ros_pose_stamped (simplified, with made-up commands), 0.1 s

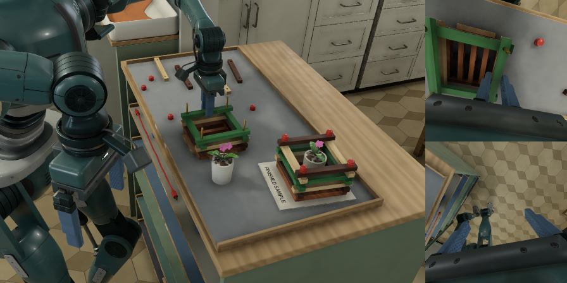R 367 -311 290, 0 0 -100, 0 -100 0, 110. L 336 301 80, 0 1 -100, -64 77 0, 20. Base. Camera 651 -709 781, -22 76 -61, 95 31 5
right_pose: {position: {x: 0.3666, y: -0.3109, z: 0.2902}, orientation: {x: -1.000, y: 0.000, z: 0.000, w: 0.000}}
right_gripper: {position: 0.1100}
left_pose: {position: {x: 0.3361, y: 0.3008, z: 0.0795}, orientation: {x: -0.340, y: 0.941, z: 0.002, w: 0.002}}
left_gripper: {position: 0.0200}
base: {forward: 0.0000, left: 0.0000, turn_left: 0.000}

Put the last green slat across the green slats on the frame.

left_pose: {position: {x: 0.3362, y: 0.3008, z: 0.0795}, orientation: {x: -0.340, y: 0.940, z: 0.002, w: 0.003}}
left_gripper: {position: 0.0258}
base: {forward: -0.0001, left: 0.0000, turn_left: 0.000}
